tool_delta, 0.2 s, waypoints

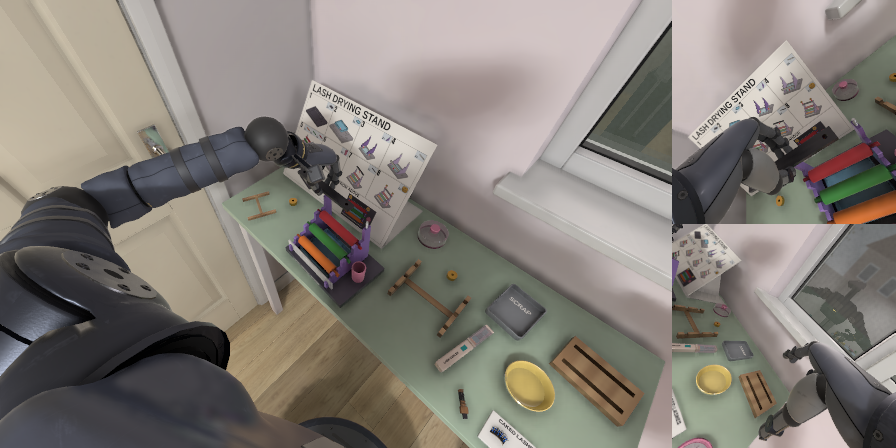R 454 475 20, 8 94 33, 21 -34 92, 96, tips 15 -12 123, 24 105 125, 7 107 126, -10 40 66, -21 39 60. L -26 510 516, 3 100 7, -71 7 -70, 17, tips 15 -31 124, 24 -63 125, 6 -63 125, -10 -42 56, -22 -42 51. Base. Head 33 51. Camera 703, 0 78 62, 100 0 0

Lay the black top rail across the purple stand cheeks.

R500500500i500501500m500500500r500500500l501500500 L540487494500503504485t502482494i499509497m500509496r500500500l500500500 B500500500 E499500
